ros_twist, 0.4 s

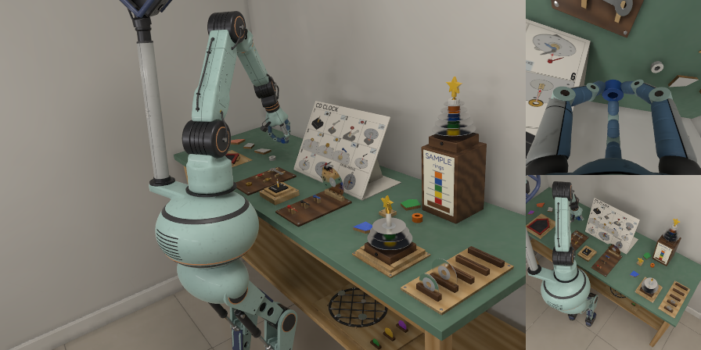R 481 149 123, 31 3 -95, 41 90 16, 26, tips 0 -21 146, 18 10 146, -18 10 146. Base. Camera -850 -1127 742, 62 68 -39, 68 -71 -15

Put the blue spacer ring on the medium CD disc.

twist: {linear: {x: -0.144, y: -0.217, z: 0.058}, angular: {x: 0.00, y: 0.02, z: -0.44}}
gripper: {position: 0.011}
thumb: {thumb_x: 0.000, thumb_y: 0.000, thumb_z: 0.000}
index: {index_x: 0.000, index_y: 0.000, index_z: 0.000}
middle: {middle_x: 0.000, middle_y: 0.000, middle_z: 0.000}
cmd_vel: {linear: {x: 0.000, y: 0.000}, angular: {z: 0.000}}
